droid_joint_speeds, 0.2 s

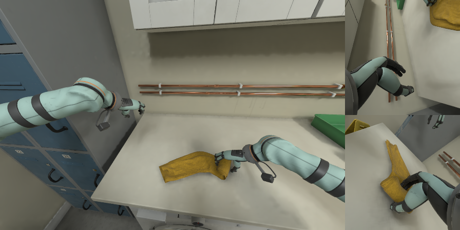R joints 61 56 -51 103 107 -62 -7, 504 -100 18, 3 10 -99, 29 95 11, 48, tips 12 9 104, 18 70 105, 3 69 105. L joints 73 94 -44 123 90 -67 18, 524 297 225, 47 34 -81, -67 74 -8, 39, tips 12 -13 105, 18 -65 105, 3 -65 106. Torso joints 214. Base. Head 15 24. Camera 167 24 481, 81 23 -54, 25 -97 -4

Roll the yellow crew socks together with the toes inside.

[-0.26, 0.03, 0.23, 0.03, 0.10, 0.26, -0.36, 0.40, 0.000, 0.000, 0.000, 0.000, 0.000, 0.000, 0.000, 0.000, 0.000, 0.00, 0.00, 0.00, 0.00, 0.00, 0.00, 0.00, 0.51, 0.000, 0.000, 0.000, 0.000, 0.000, 0.000, 0.000, 0.000, 0.000, 0.000, 0.000, 0.000, 0.00, 0.00, 0.00]
